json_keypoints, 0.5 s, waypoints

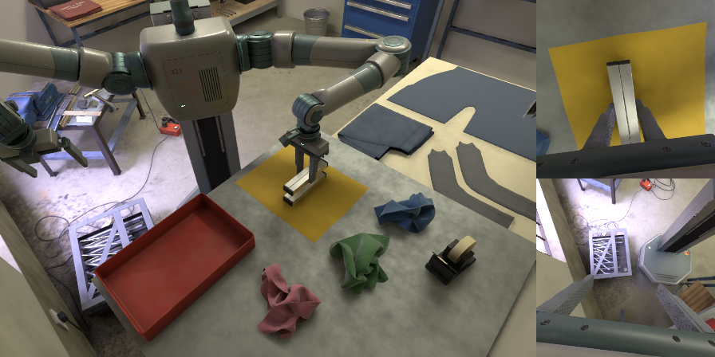R 350 -440 220, -37 0 -93, 0 100 0, 128. L 459 275 69, 0 0 -100, -87 -50 0, 41. Base. Camera 1181 0 887, -67 14 -73, 25 97 -5
{"right": {"points": [395.3, -439.1, 331.7, 350.4, -513.5, 220.6, 350.2, -365.5, 220.2]}, "left": {"points": [458.7, 274.3, 189.2, 432.5, 259.7, 69.1, 485.0, 290.0, 69.2]}, "base": [0.0, 0.0, 0.000]}

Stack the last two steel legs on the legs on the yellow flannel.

{"right": {"points": [395.3, -438.7, 331.9, 350.4, -513.1, 220.9, 350.2, -365.1, 220.4]}, "left": {"points": [458.4, 272.9, 164.9, 436.3, 260.9, 44.9, 480.2, 286.5, 45.0]}}
